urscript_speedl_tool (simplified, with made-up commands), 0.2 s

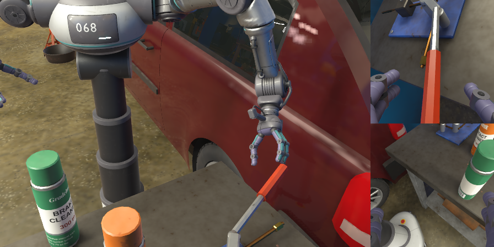R -333 307 615, 72 66 -22, -27 -2 -96, 83, tips 0 -50 96, 8 49 97, -8 49 97. L 171 447 571, -13 62 -77, -62 56 55, 57, tips 0 34 96, 8 -34 97, -8 -34 97. Camera 1448, 0 53 85, 100 0 0

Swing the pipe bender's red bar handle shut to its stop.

right: speedl(in_tool([0.000, 0.000, 0.000, 0.00, 0.00, 0.00]), a=5)
right: rq_move(0)
right: set_thumb([0.000, 0.000, 0.000])
right: set_index([0.000, 0.000, 0.000])
right: set_middle([0.000, 0.000, 0.000])
left: speedl(in_tool([0.000, -0.001, 0.005, 0.00, 0.00, 0.00]), a=5)
left: rq_move(72)
left: set_thumb([0.000, 0.000, 0.000])
left: set_index([0.000, 0.000, 0.000])
left: set_middle([0.000, 0.000, 0.000])
